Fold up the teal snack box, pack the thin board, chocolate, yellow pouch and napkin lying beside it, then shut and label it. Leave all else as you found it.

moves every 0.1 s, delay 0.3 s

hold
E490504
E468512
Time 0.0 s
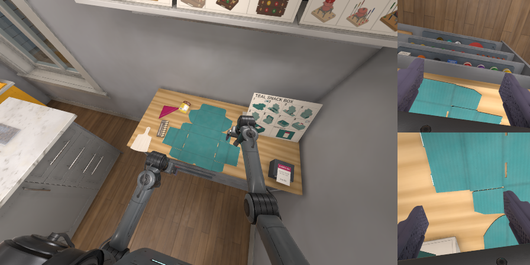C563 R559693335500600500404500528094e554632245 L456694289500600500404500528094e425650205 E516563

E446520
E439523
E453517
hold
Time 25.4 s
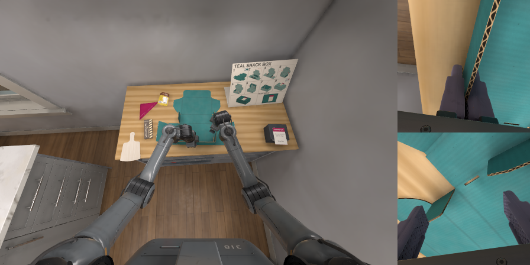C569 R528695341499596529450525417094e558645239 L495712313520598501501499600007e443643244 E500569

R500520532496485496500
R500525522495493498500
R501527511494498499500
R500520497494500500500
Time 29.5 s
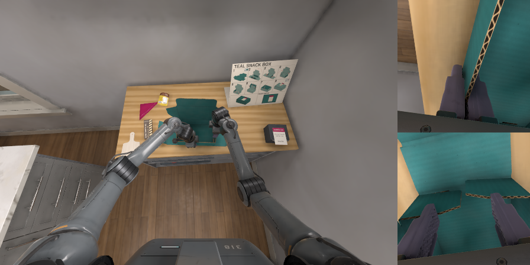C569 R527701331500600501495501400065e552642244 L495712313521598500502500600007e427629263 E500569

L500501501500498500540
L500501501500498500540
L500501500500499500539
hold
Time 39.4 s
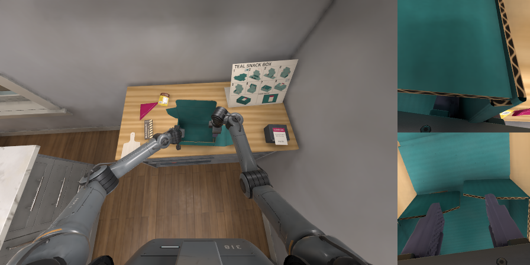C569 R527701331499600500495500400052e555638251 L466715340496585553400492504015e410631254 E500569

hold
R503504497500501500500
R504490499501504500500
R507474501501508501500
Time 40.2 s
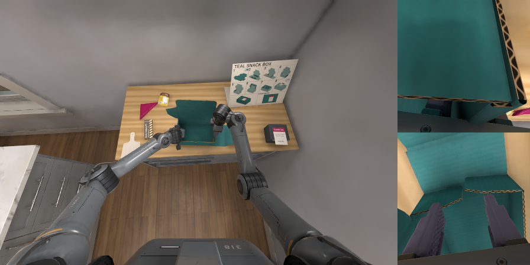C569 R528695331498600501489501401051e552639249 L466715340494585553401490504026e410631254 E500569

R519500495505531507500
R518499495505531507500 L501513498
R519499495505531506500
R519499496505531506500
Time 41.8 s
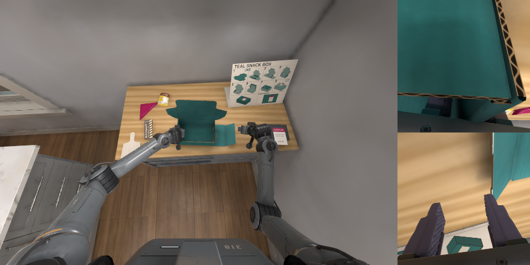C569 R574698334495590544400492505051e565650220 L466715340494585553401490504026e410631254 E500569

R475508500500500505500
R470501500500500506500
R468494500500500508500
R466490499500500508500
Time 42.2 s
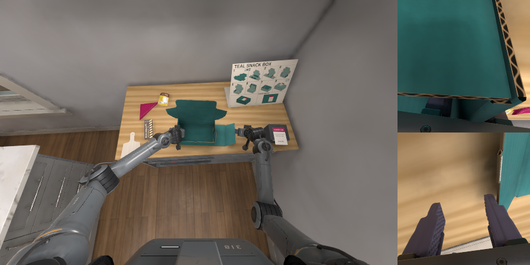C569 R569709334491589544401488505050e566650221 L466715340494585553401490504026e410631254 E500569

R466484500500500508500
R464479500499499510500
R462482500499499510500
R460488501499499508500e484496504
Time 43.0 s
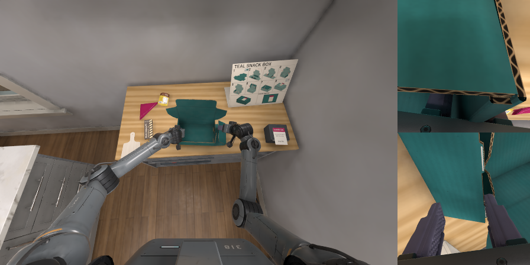C569 R538698336469585543407464504051e547648224 L466715340494585553401490504026e410631254 E500569

R481513499501500486500
R486517498503501481500e534500512
R496520498507501480500e535498514
R504522498510501482500
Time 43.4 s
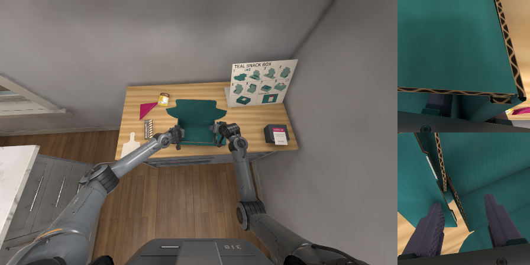C569 R526701336477587544404472505051e551649223 L466715340494585553401490504026e410631254 E500569

R512520500508500487500
R516518500503500492500
R513515498499501496500
L501510498
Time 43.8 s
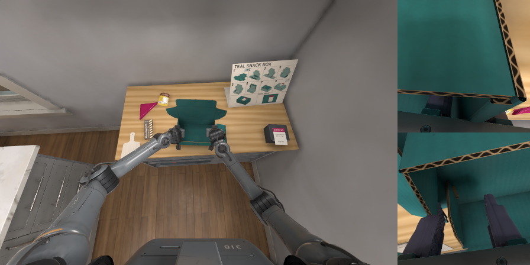C569 R524708337502584554400500504050e566648229 L466715340493585553401490504026e410631254 E500569

R513513497499501499500
hold
R513512497
R512511497
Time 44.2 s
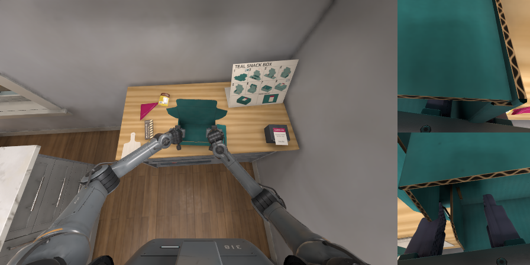C569 R525710338506584555400504504048e568647232 L466715340493585553401490504026e411631254 E500569

R508507498500500499500
R504502499
R501492500500500500500
R499481500
R498472500500500501500
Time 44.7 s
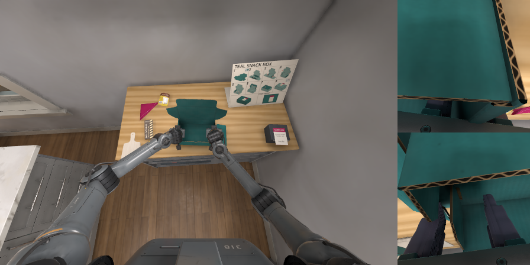C569 R525710338506584555400504504049e568647232 L466715340493584553401490504026e411631254 E500569

R501469500499500502500
R512471499495500503500
R523475497492500504500
R532485496493500504500
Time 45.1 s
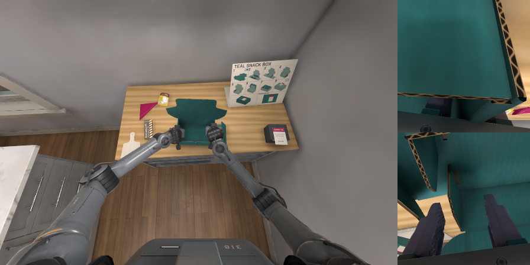C569 R524700338505584554400504504051e569647232 L466715340494585553401490504026e410631254 E500569

R538495495496500504500
R541500494497500503500
R539501494498500503500
R526501496
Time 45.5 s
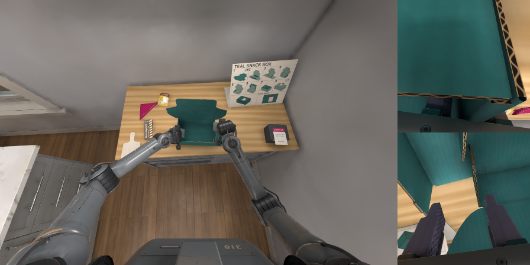C569 R535691337500589546400498504051e567648228 L466715340494585553401490504026e410631254 E500569

R510501497
hold
hold
hold
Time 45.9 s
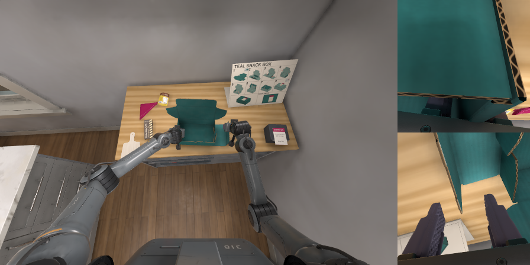C569 R548691335496590544400494504051e563650221 L466715340494585553401490504026e410631254 E500569

hold
hold
R502501498
hold
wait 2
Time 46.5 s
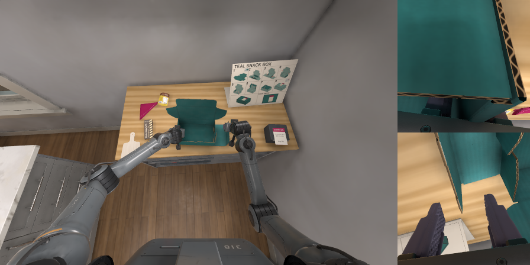C569 R548691335497589545400494504051e563650221 L466715340494585553401490504026e410631254 E500569

R506511499499500503500
R510521499499500505500
R506525498500500503500
R502524498
R500523498
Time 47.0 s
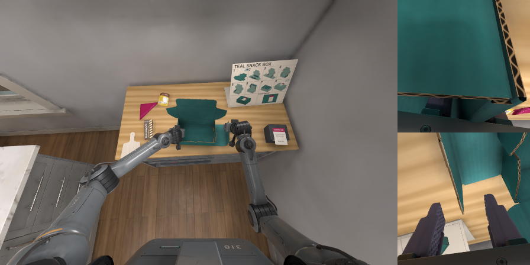C569 R549693335495590544400493504051e561650221 L466715340494585553401490504026e410631254 E500569

R500521498
R500513499
hold
hold
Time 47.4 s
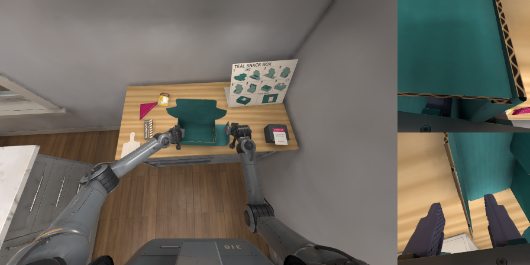C569 R550702335493589544401490504051e559650220 L466715340494585553401490504026e410631254 E500569

hold
R501500498500500501460
R501500498500500501460
R501501499500500500460
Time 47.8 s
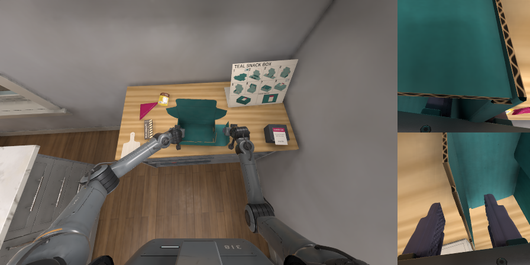C569 R550707335493589544401490504051e560650221 L466715340494585553401490504026e410631254 E500569

hold
hold
R501500498500500500460
hold
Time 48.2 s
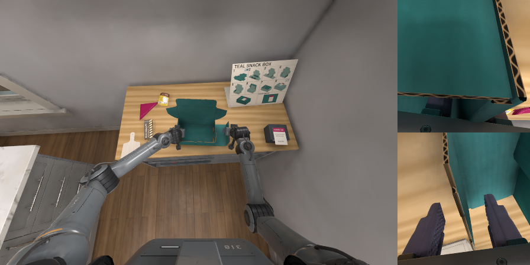C569 R550707335492589544401489504048e559650220 L466715340494585553401490504026e410631254 E500569

hold
hold
hold
hold
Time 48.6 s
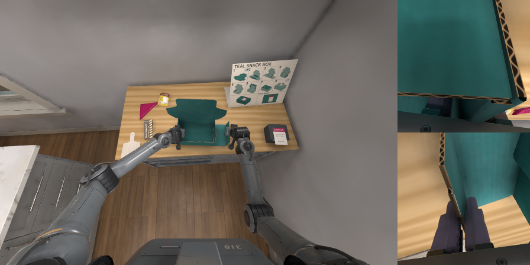C569 R550707335492589545401489504011e559650220 L466715340494585553401490504026e410631254 E500569

hold
R500494499500500498500
R496483499499500496500
R492477500500500495500
R488476500500499495500
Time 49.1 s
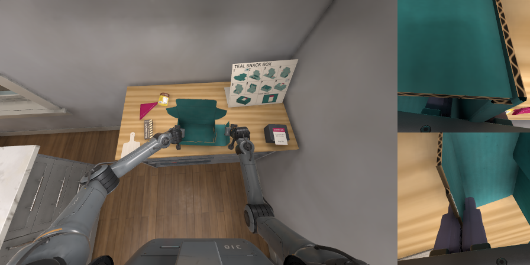C569 R550707335492589545401489504007e559650220 L466715340494585553401490504026e410631254 E500569

R484477500500499496500
R480480500500500497500
R478483500500500498500
R477486500
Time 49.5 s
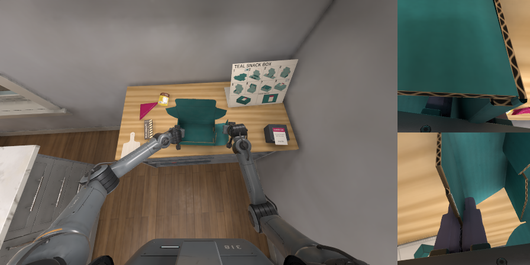C569 R546698335499590544400496505007e564650222 L465715340493585553401490504026e410631254 E500569

R476490500
R478494500
R484497500
hold
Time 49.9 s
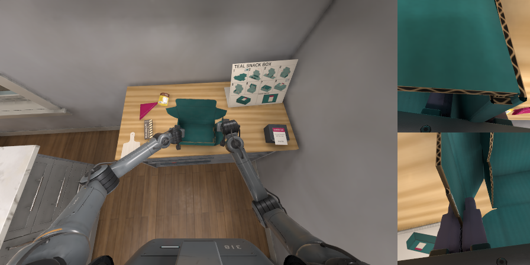C569 R537690336502590544400500505007e568648227 L466715340494585553401490504026e410631254 E500569

hold
hold
R500500499500500500517
hold
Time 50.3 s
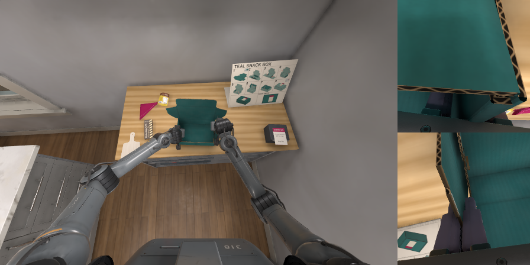C569 R530688336502590544400500505007e567648230 L466715340494585553401490504026e410631254 E500569

hold
hold
hold
hold
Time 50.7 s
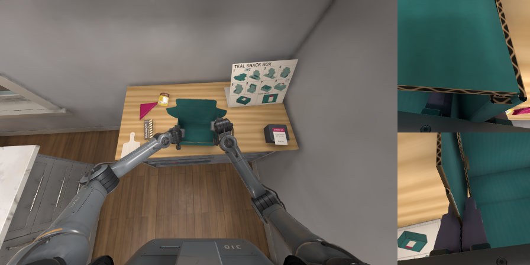C569 R530688336502590544400501505007e567648230 L466715340494585553401490504026e410631254 E500569

R507499499
R517496498
R524491498
R524485498
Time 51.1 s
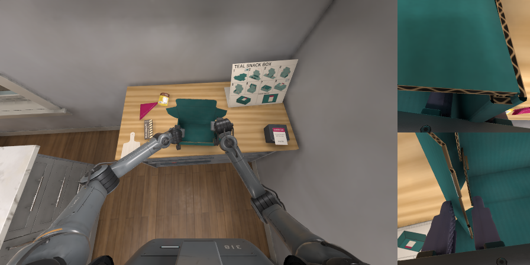C569 R530688336502590544400500505024e567648230 L466715340494585553401490504026e410631254 E500569

R524484498500500502500
R527490498500500505500
R529498498500500507500
R530504498500500509500
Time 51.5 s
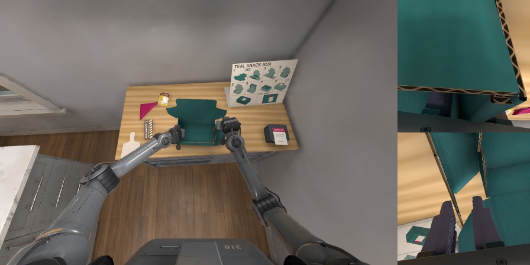C569 R537685336502590544400500505024e568648227 L466715340494585553401490504026e410631254 E500569

R523507498500500508500
R511505498
hold
hold
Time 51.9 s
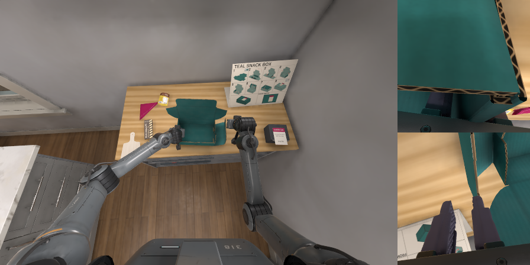C569 R550682335492589544401489504024e555650222 L466715340494585553401490504026e410631254 E500569

hold
hold
Re508501501
Re512501501
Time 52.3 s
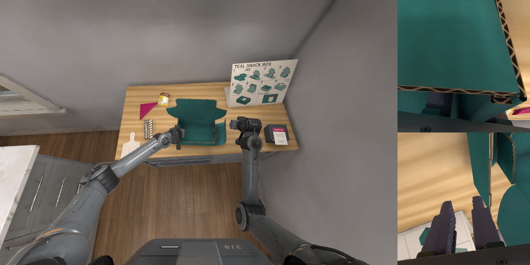C569 R553683335489589544401486504024e551649221 L466715340494585553401490504026e410631254 E500569

Re512501502
Re511500503
Re511500504
R502502499500500500526e512500504
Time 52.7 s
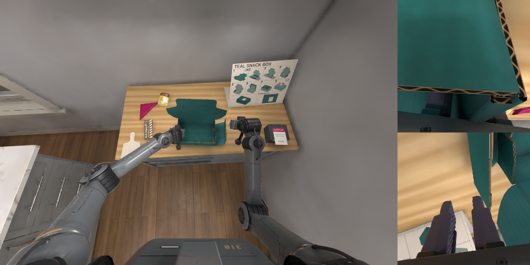C569 R553683335489589544401486504024e554649222 L466715340493585553401490504026e410631254 E500569

R509511498e512500501
R517523498e511500498
R515533498e513501496
R508537498500500501500e514501497
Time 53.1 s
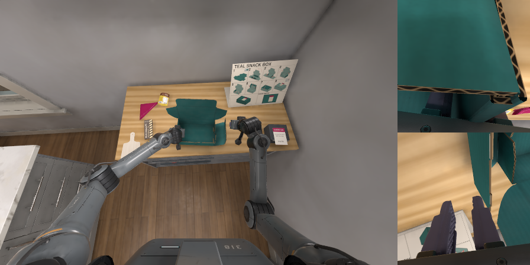C569 R553683335490589544401486505024e560650223 L466715340494585553401490504026e410631254 E500569

R502537498500500502500
R497533499500500504500e507499501
R486515499500500509500e492499504
R475495500499499513500
